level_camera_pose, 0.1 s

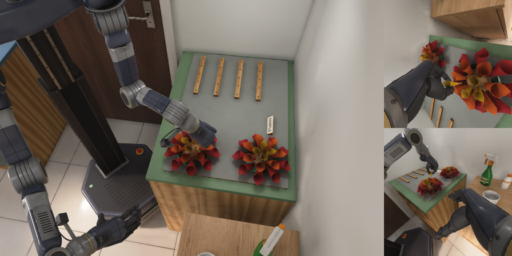R -275 892 289, -4 72 70, 98 -10 16, 96, tips 15 -12 123, 21 106 124, 4 106 125, -13 107 122, -28 104 102. L -2 921 579, 1 84 54, -77 -34 54, 4, tips 15 -33 124, 16 -58 125, 7 -45 62, -11 -43 55, -22 -42 51. Base. Camera 1066, -4 83 56, 100 5 0
R431723322496572570598490516096t500500500i500500500m500500500r500500500l500500500 L499730395501584554423466554004t500500500i500500500m500500500r500500500l500500500 B500500500

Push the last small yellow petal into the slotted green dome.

L497735394500585553423467554000t501492498i502508497r500501500l501501500
